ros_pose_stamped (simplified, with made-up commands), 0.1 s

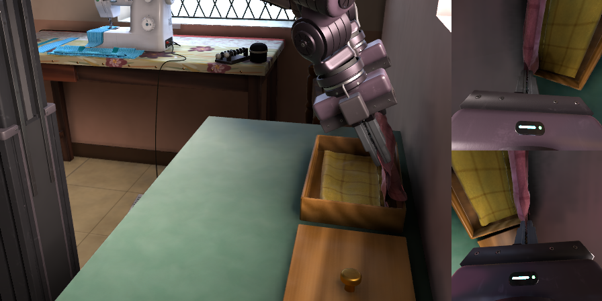R 571 -24 117, 49 -1 -87, 87 0 49, 2. L 573 192 117, 49 0 -87, -87 0 -49, 2. Base. Camera 514 -738 428, -23 88 -41, 97 25 -1
right_pose: {position: {x: 0.5710, y: -0.0239, z: 0.1166}, orientation: {x: 0.686, y: 0.682, z: 0.178, w: 0.182}}
right_gripper: {position: 0.0023}
left_pose: {position: {x: 0.5726, y: 0.1923, z: 0.1171}, orientation: {x: -0.684, y: 0.684, z: -0.179, w: 0.178}}
left_gripper: {position: 0.0020}
base: {forward: 0.0000, left: 0.0000, turn_left: 0.000}

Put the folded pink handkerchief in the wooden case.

right_pose: {position: {x: 0.5461, y: -0.0234, z: 0.0888}, orientation: {x: 0.695, y: 0.690, z: 0.145, w: 0.145}}
right_gripper: {position: 0.0051}
left_pose: {position: {x: 0.5473, y: 0.1933, z: 0.0888}, orientation: {x: -0.692, y: 0.693, z: -0.144, w: 0.143}}
left_gripper: {position: 0.0000}
base: {forward: 0.0002, left: 0.0000, turn_left: 0.000}
